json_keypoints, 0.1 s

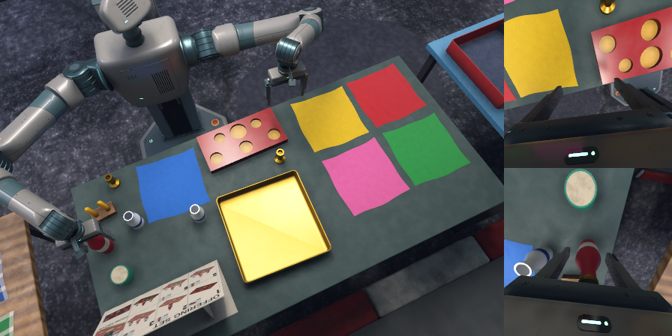R 646 -331 71, 0 0 -100, 12 -99 0, 88. L 312 483 131, 0 0 -100, 0 -100 0, 128. Base. Camera 1056 170 1274, -39 8 -92, 30 95 -4
{"right": {"points": [646.5, -330.9, 190.6, 639.8, -277.4, 70.5, 652.5, -384.7, 70.6]}, "left": {"points": [312.7, 483.4, 251.4, 312.4, 409.3, 131.5, 312.4, 557.3, 131.3]}, "base": [0.0, 0.0, 0.000]}

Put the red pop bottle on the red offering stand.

{"right": {"points": [645.3, -331.6, 181.8, 638.8, -278.1, 61.8, 651.5, -385.3, 61.8]}, "left": {"points": [312.4, 483.3, 251.5, 312.3, 409.2, 131.5, 312.3, 557.2, 131.5]}}
